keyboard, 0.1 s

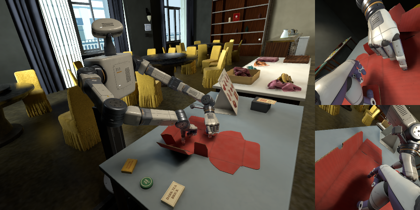R 130 580 790, 1 100 1, 57 -1 82, 49, tips 15 3 124, 15 90 126, 6 43 74, -10 40 66, -21 39 59. L 260 576 798, -2 97 -23, 11 23 97, 28, tips 16 -17 107, 16 -76 107, 6 -44 74, -10 -40 66, -21 -39 60. Base. Camera 597, -3 40 92, 100 8 0

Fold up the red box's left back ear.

R> x17 thumb 0 6 0 index 0 -6 0 little 1 0 -1
